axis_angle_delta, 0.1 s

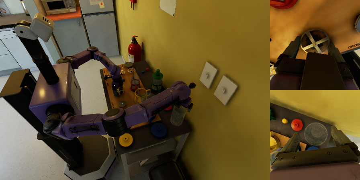R 726 -238 159, 36 22 -91, 50 -86 0, 94. L 402 146 16, 0 0 -100, -61 -79 0, 87. Base. Camera 322 -675 818, 18 69 -70, 96 -29 -3

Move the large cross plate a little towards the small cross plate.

right position: 0.0 0.0 0.0; rotation: -0.89 -0.45 0.02 0.1
left position: 0.0 0.0 0.0; gripper: 9.4
base: 0.0 0.0 0.0
